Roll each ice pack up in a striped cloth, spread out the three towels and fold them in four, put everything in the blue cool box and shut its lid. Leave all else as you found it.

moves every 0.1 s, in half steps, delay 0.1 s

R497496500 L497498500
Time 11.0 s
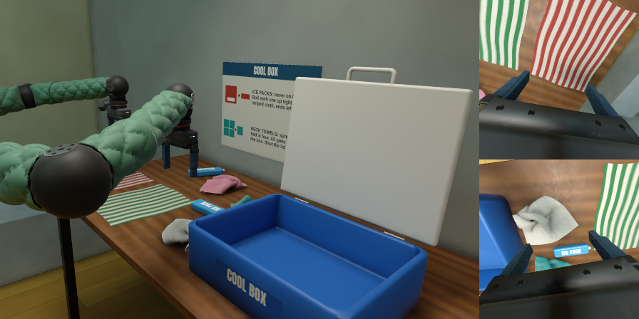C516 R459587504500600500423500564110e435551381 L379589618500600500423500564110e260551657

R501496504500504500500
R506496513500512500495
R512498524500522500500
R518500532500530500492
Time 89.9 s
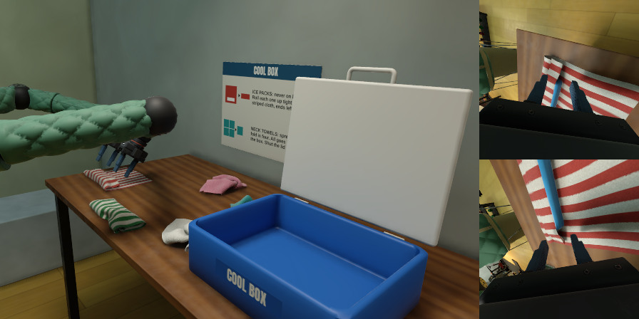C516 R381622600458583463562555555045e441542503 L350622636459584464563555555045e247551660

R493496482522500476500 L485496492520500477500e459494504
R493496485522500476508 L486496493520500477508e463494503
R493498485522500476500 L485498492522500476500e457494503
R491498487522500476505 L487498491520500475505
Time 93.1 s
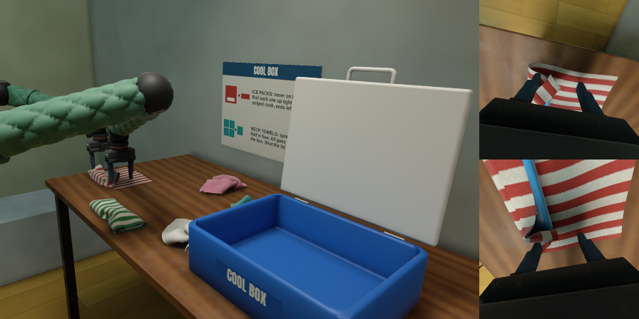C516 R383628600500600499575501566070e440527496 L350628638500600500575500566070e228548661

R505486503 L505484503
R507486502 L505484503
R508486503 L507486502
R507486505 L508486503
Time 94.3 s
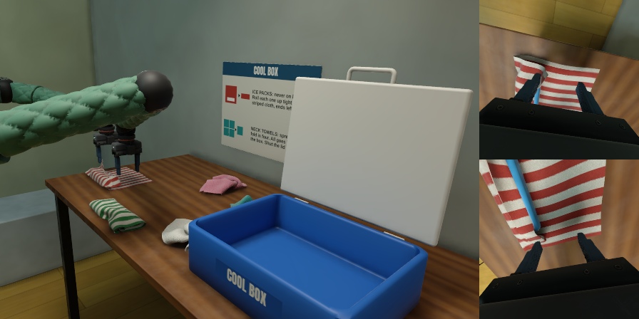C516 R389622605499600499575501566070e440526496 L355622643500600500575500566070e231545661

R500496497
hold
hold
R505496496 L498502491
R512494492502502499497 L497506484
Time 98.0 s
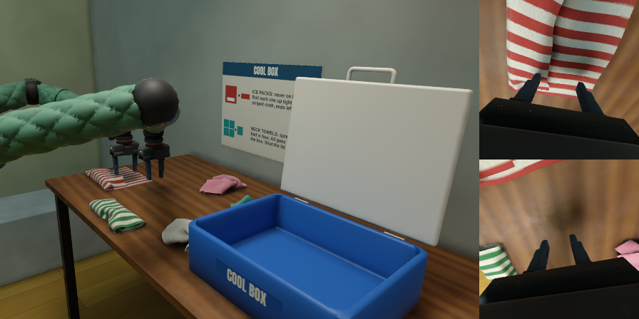C516 R422619581500600500576500566041e449528462 L385625612500600500575500566070e267545654

L512486514
R501496502 L508488509
L502492506
hold
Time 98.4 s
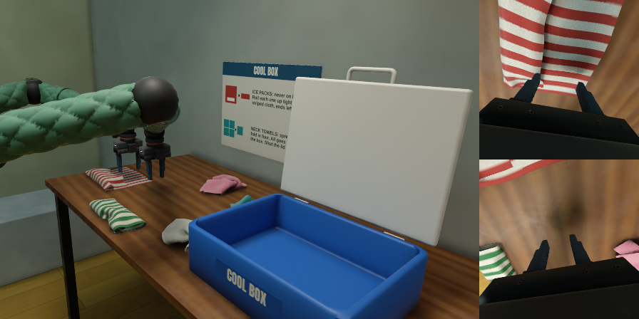C516 R423619582500600500576500566041e448528463 L387623615500600500575500566070e269545653

hold
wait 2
L497498500
R494496502 L496498501
L494498502
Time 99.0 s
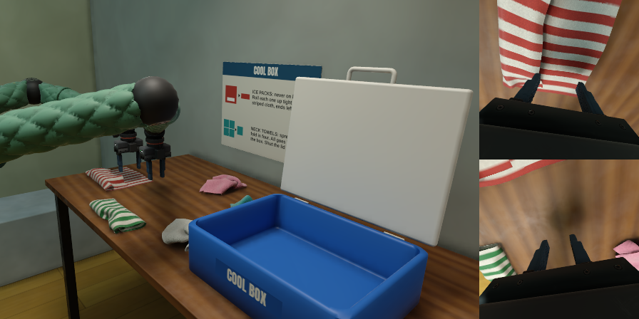C516 R423619582500600501576499566041e448528463 L388622615500600500575500566070e269544653

hold
hold
hold
R486498515 L488496516500500500497
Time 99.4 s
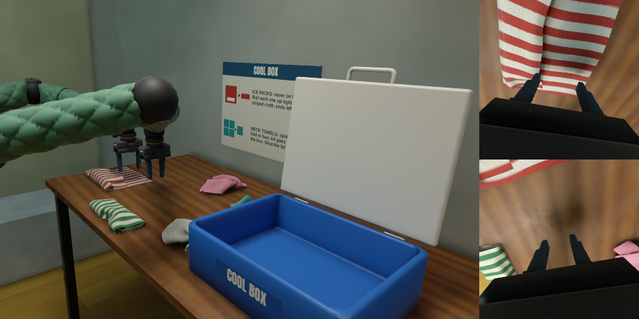C516 R423619582500600501576499566041e448528463 L387622615500600500575500566070e268545654

R472498535 L479496537500500500493
R456498556 L467498560e468512512
R451498569 L461500571500500500495e461510513
R448500571 L459498575e458510513
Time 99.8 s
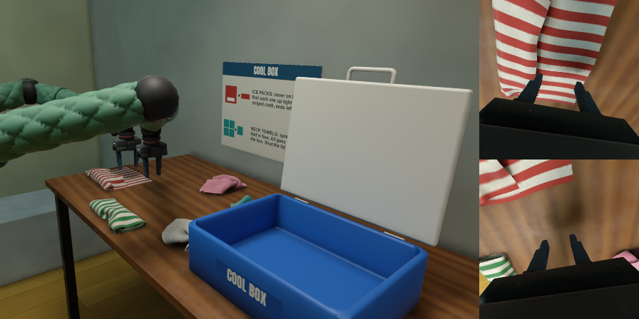C516 R417619591500600500575500566041e447528471 L383623624500600500575500566058e263545655

R451500566500500500500 L461496568500500500495e462516511
R456502559 L466494561e468512509
R461502552 L471496555500500500496e474510507
R467504547 L475498551
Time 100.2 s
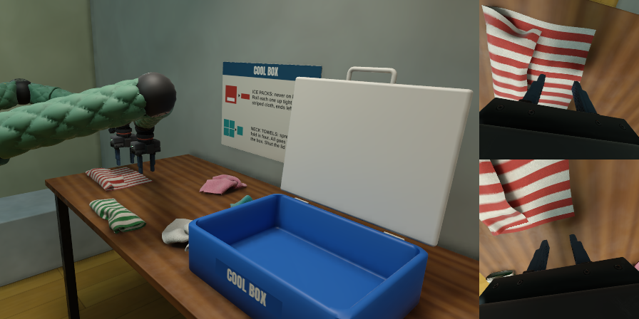C516 R408620605500600500576500566041e443527487 L375623638500600500576501566049e253546658

R470504542500500500500 L479498542502500499495
R478506535 L482498534
R481508527e485514547 L487500527
R487512522e487514540 L491506521
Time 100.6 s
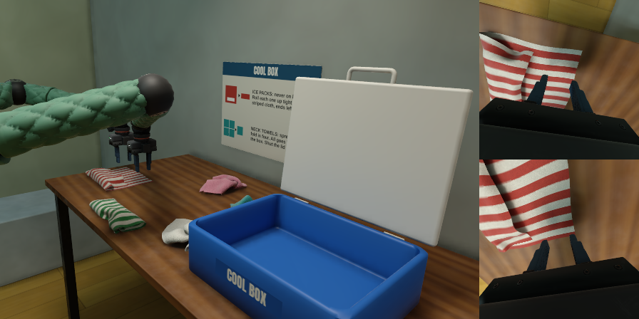C516 R402622614500600499576500565041e440528498 L371623648500600500575500566044e247547659

R490516519 L494512518500500500497
R492524515 L495522515
R493528514 L496526511
R495526507 L497526505
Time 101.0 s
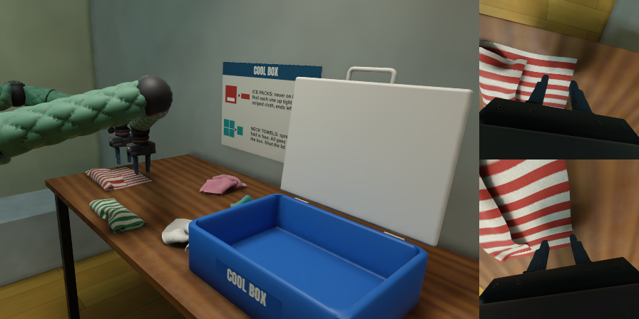C516 R400627618500600500575500566041e438530503 L370627652500600500575500566041e245549660

R498520501 L497520500
R500516497 L497516497e513512500
R499514496 L500514497
R499512496 L500510497
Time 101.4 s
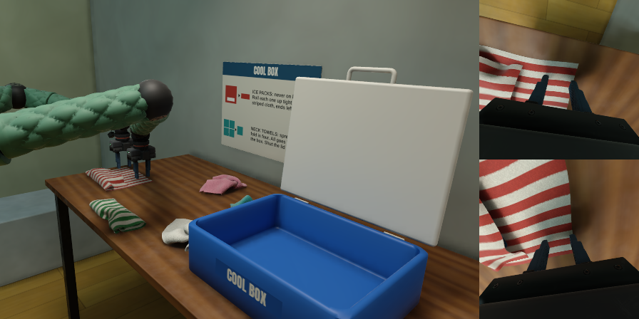C516 R400632619500600500576500566041e438533505 L370632652500600500575500566041e245551660

R499508498 L499508498
R500502500
hold
L500496497
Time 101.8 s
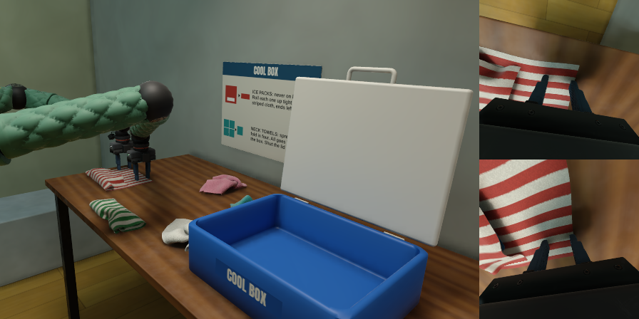C516 R400633619500600500576500566041e438534506 L370633652500600500575500566041e245552660

hold
hold
hold
R500498497 L500496497
R502498496 L502496496
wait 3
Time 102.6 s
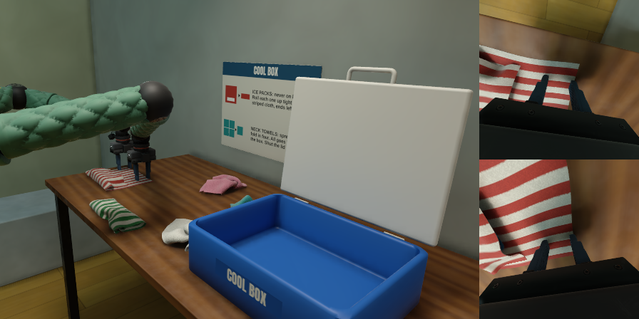C516 R400634618500600500576500566041e438534505 L370633652500600500575500566041e246552660

R499498498 L499498498
R499500498 L499502498
R500504497 L499504498
R500504497 L500504497
R500504497 L500502497
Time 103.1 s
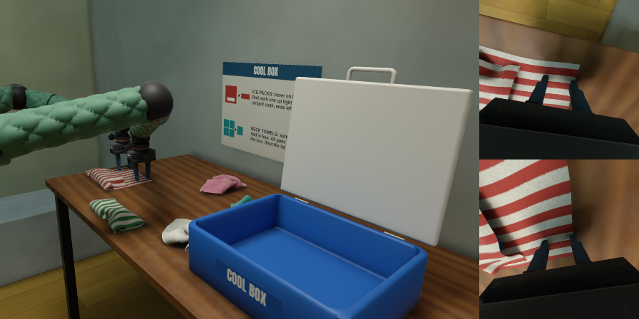C516 R400634618500600500576500566041e438534506 L370634652500600500575500566041e246552660

R499504498 L500502497
L499504498500500500497
hold
hold
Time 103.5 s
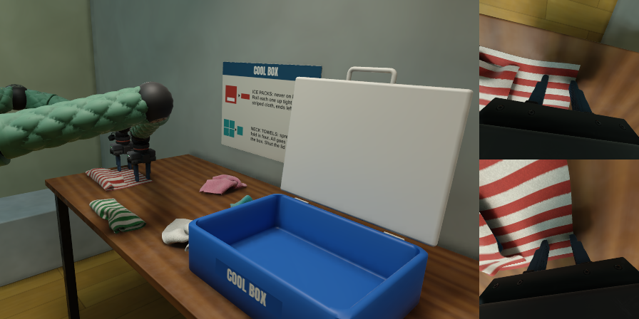C516 R400634618500600500576500565041e438534506 L370635652500600500575500566041e246553660

hold
hold
hold
R499504496500500500490 L500504497500500500495
R496504495500500500490 L497502497
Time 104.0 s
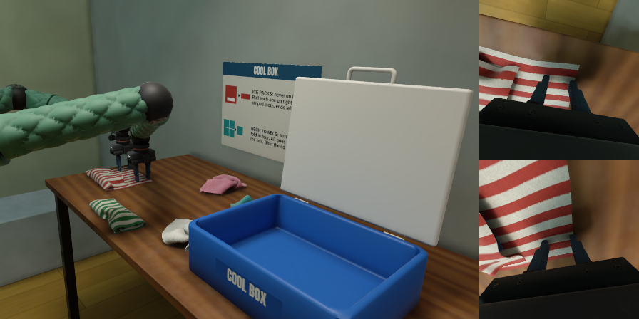C516 R400635618500600500576500565041e438535506 L370635652500600500575500566034e246553660

R495502494 L495502494500500500495
R493502492 L495502494
R495504494498500501490 L495502494498500501495
R493502492498500501490 L493502492
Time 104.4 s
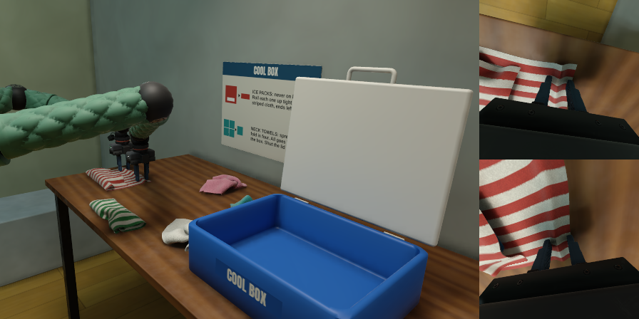C516 R399634618500600500576500565022e438534506 L369635652500600500575500566024e245553660

R493502492500500500497 L493502492500500500494
L493502492
R496504493500500500495 L493502492500500500496
R495504491 L495504494
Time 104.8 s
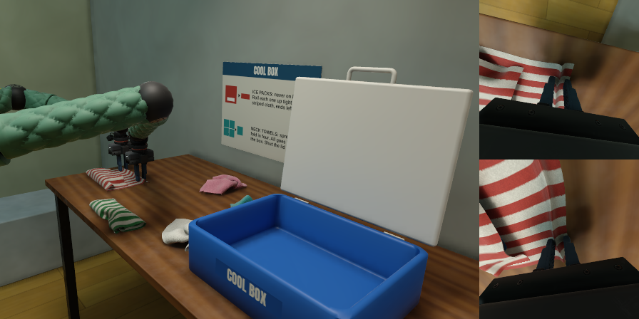C516 R398634617501600500576499565014e438534505 L368635651500600500575500566014e245553660

R493502492498500501495 L493502495498500501495
R493502492 L492502494
R495504494498500501497 L495504494500500500497
R495504494 L495504494
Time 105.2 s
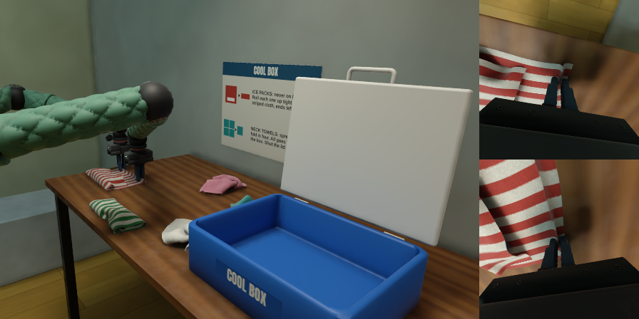C516 R397634616500600500576500566003e438534505 L367635650500600500575500566003e244553660

R495504494500500500500 L495504494
R493504492 L493502492
hold
L496504495
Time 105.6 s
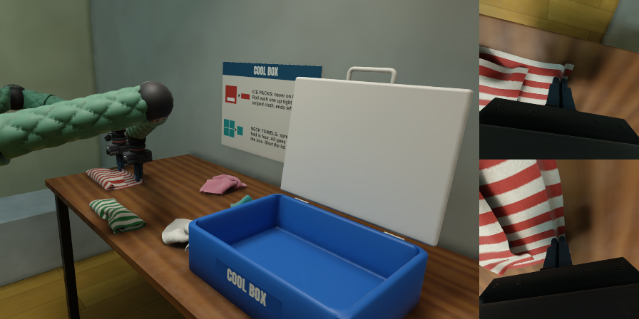C516 R396634616500600500576499566003e438534505 L367635649501600500575500566003e243553661

R498502494
hold
R499504496 L499502496
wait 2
L497504497
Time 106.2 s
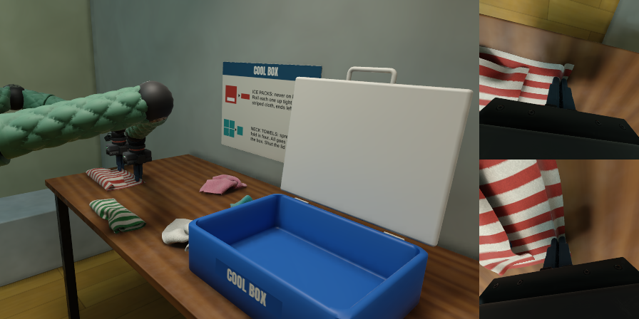C516 R396634615500600500576500566003e438534505 L366635649501600500575500566003e243553661

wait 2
R500500497500500500500 L497500497
R499496496502500499500 L497496497502500499500
R496488495503500497500 L497488497503500497500
R495480494505500496500 L496480495505500496500
R493474492505500493500 L495474494505500496500
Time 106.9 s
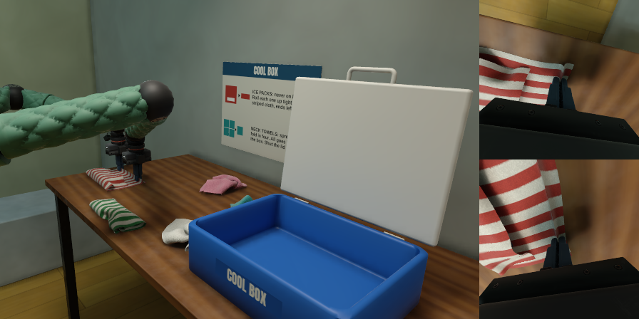C516 R396633615502600502575498566003e438533504 L366634649502600501575498566003e242553661

R491472489505500493500 L492472491506500495500
R487470488506500492500 L487470488506500492500
R484470485506500492500 L484470485508500491500
R481468482508500491500 L480468480508500491500
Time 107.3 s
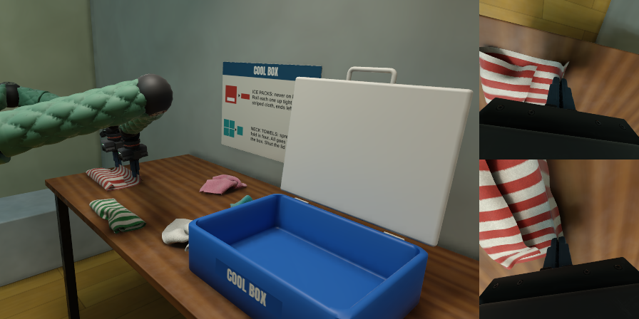C516 R394628613507600506575491565003e438529502 L364628647507600506575491566003e238550661

R479470479508500491500 L477470480509500492500
R475476477509500492500 L476476478509500492500e479490500
R475480477509500492500 L476480476508500491500
R476486476508500491500e493484501 L475484474506500492500
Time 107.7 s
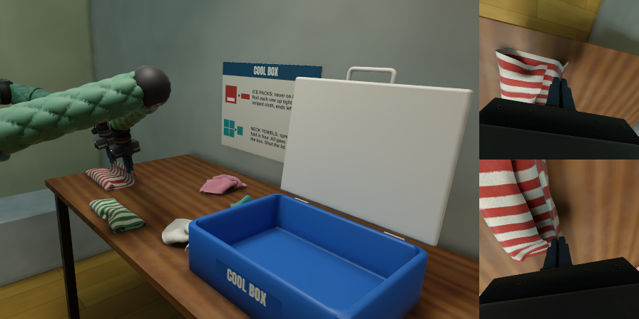C516 R389623609513598512574482564003e438523499 L360623643513598512574482565003e231547661

R473486475506500492500 L472488474506500492500
R471488475506500492500 L471490475506500492500
R472490474506500492500 L472490474506500492500
R474492473508500491500 L474492473508500493500
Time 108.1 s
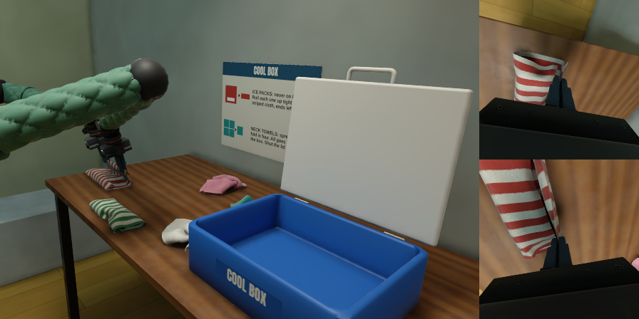C516 R383621604519597517573474563003e436518497 L354621638519597517573474564003e223546661

R475494474506500492500 L475494474508500493500e482500500
R475498474508500493500 L476496476508500493500e482498500
R473500475508500493500 L475498477506500492500
R475502477505500493500 L476500476506500492500
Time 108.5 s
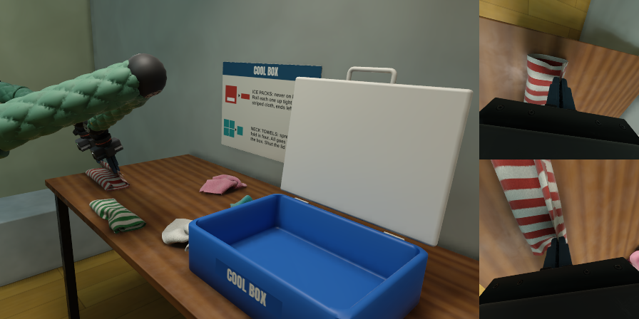C516 R378620599525594522571467562003e435516497 L348620633525594522571467562003e218545661

R476502478505500493500e492496515 L478502477506500495500
R478502477506500492500 L479502479506500495500
R479502479508500493500 L479502479506500495500
R480504480506500495500 L480502480505500493500
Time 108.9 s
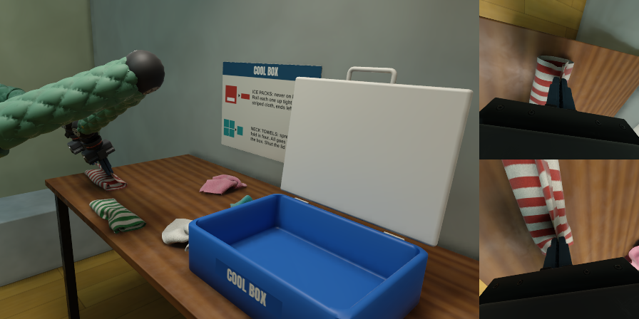C516 R373621595530592526569460560003e434513498 L343621629529592526569461561003e213547660

R484504482505500496500 L481504482505500493500
R486506483502500496500 L483506483505500496500
R483508483502500496500 L484508482503500497500
R484508485503500497500 L486508483503500497500
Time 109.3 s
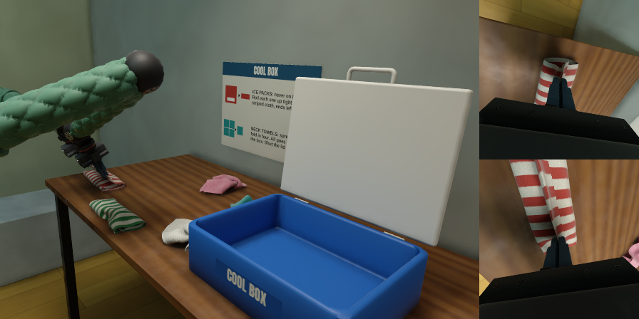C516 R369622592533590528568457559003e433514500 L340622626533590529568457559003e209549660

R487508485503500497500 L485510486503500497500
R488510486503500497500e496506517 L488510486503500497500
R487510488503500497500 L490508488
R490508488 L491508489502500499500
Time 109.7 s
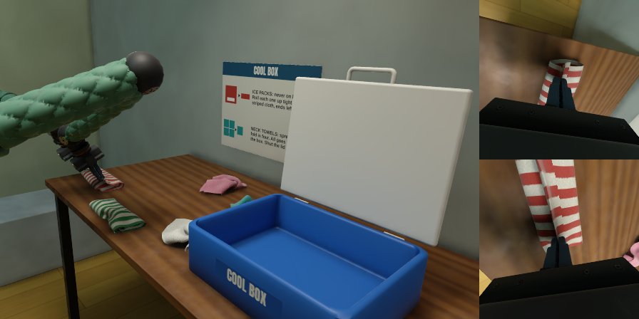C516 R366625589535589530567454558003e432514503 L337625623534589530567454559003e207551660

R491510489 L491510489
R492510491 L492510491
R493512492 L493510492
R496508493 L495508494
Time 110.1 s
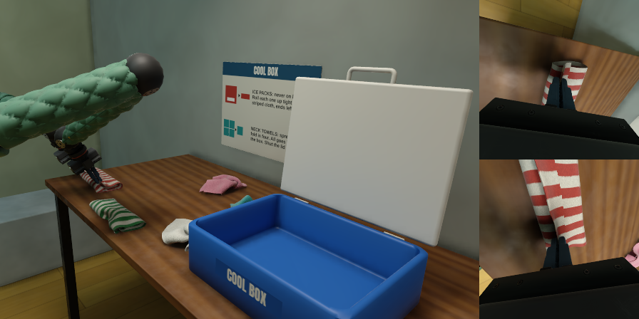C516 R365627588535588531567453558003e432515505 L335627622535589531567454558003e206552660

R498506494 L496506495
hold
R500502497 L500500497
hold
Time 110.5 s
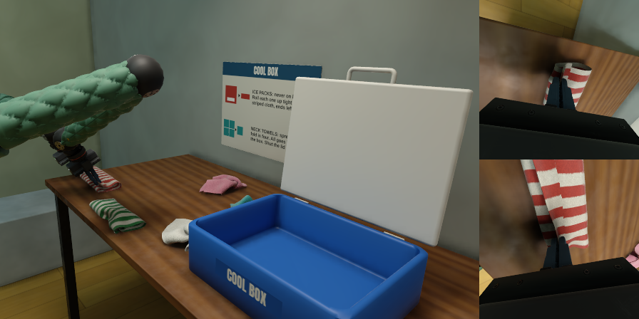C516 R364628587535588531567453558003e432516505 L334629621535588531567453558003e206553660

hold
R500498497 L502494499e506494500
R500494497 L500490497
R500490497 L500486497
R500486497 L499484496
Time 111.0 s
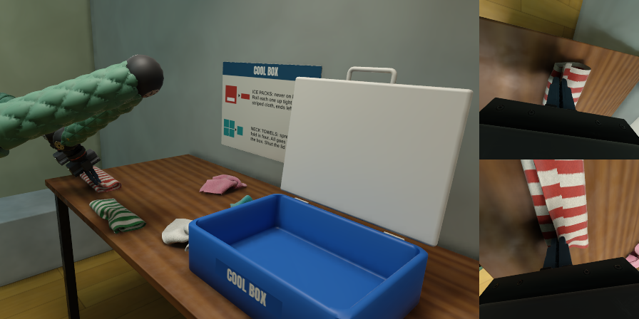C516 R364628587535588531567453558003e432516505 L334628621535589531567453558003e206552660

R499486496499500498500 L497484497
R498486494 L496486495
R493488492 L495488494
R492490491 L495488491
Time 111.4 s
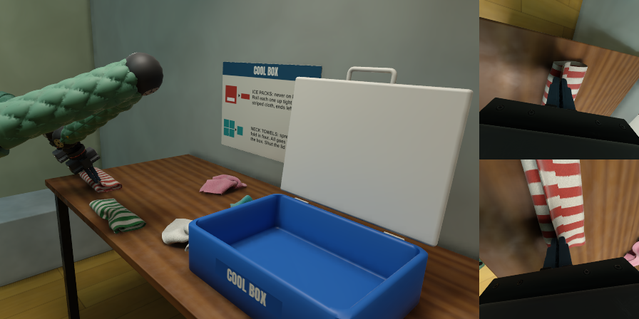C516 R364626587536588530566453558003e432515505 L334626621535589531567454558003e205551660

R492492491e497496505 L492490488
R491494489 L490494488
R490494488 L490496488
R490496488 L491498489
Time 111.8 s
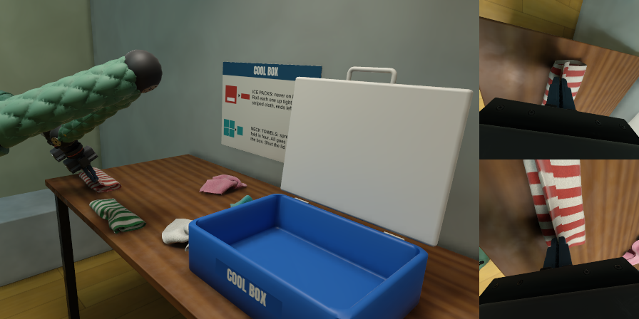C516 R362625586536588530566453558003e431513505 L332624619535589531567453558003e204550660

R491498489 L491498489
R491500489 L490498488
R491498489 L491498489
R493498492 L493498492
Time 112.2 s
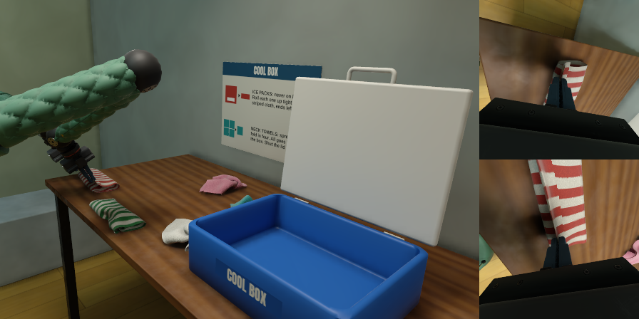C516 R360625584536588530566453558003e430513506 L330624618535589531567454558003e203551660

R498498494
hold
R500498497
hold
hold
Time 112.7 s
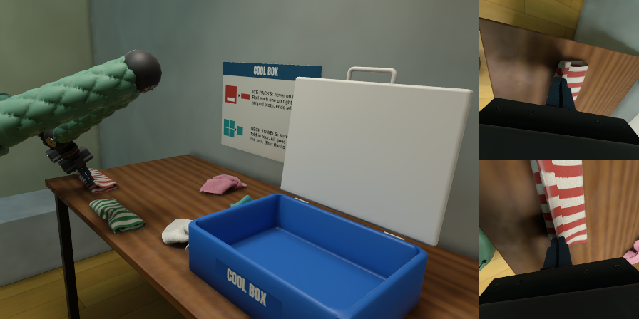C516 R359625583536588530566453558003e430513506 L329625617535589531567454558003e203551659

R500500497498500504500 L500500497497500503500
R500506497494500508500 L500504497495500507500
R502510499491500513500 L502508499491500511500
R500512500488500516500 L502512499488500513500
R502512499488500516500e513522491 L504512499486500515500
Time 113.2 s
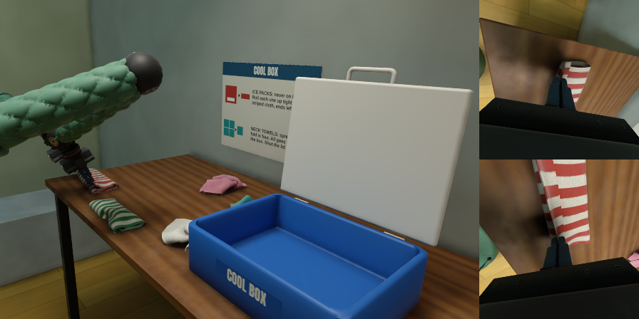C516 R359626583531591527569459560003e432515504 L329626617531591527569459560003e204551660

R503510500488500516500e511518491 L504510499486500517500
R504508502488500516500 L504508502486500517500e531494502
R505506503488500516500 L505506503488500516500
R507502505488500513500 L508502506488500513500
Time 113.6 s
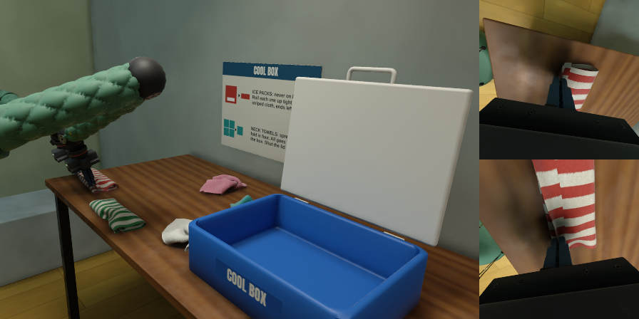C516 R360629584520596518573473563003e434518502 L330629618520596517573474563003e208550660

R510500505489500512500 L510500505489500512500
R510500505489500512500 L508496506491500511500
R510498505489500512500 L508494506491500511500
R508494503491500511500 L507492502492500509500
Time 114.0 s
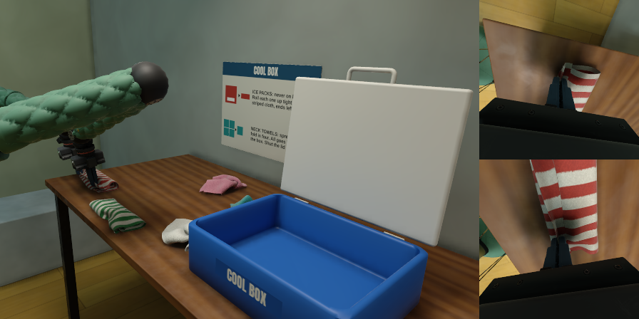C516 R361629585510599510575486565003e437521499 L332629619511599509574485565003e212549661

R507490502492500509500 L506488500492500509500
R506486500494500508500 L503482500492500509500
R503482500494500508500 L503480500494500508500
R504486502494500505500 L504484502495500507500
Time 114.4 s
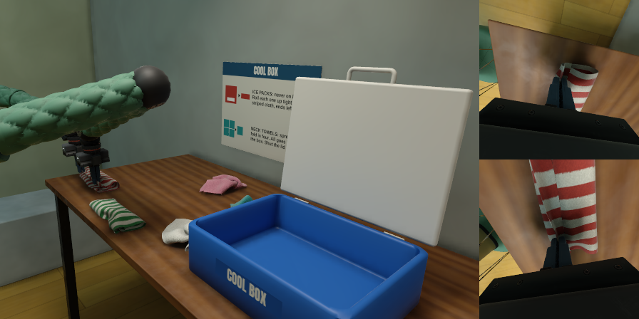C516 R363628586503600503575495566003e438523497 L333627620504600503575495566003e215548661

R505490503495500504500 L507490505497500505500
R511494506e500506506 L511494506e520496501
R513494509 L514494507
R513494509 L513494509
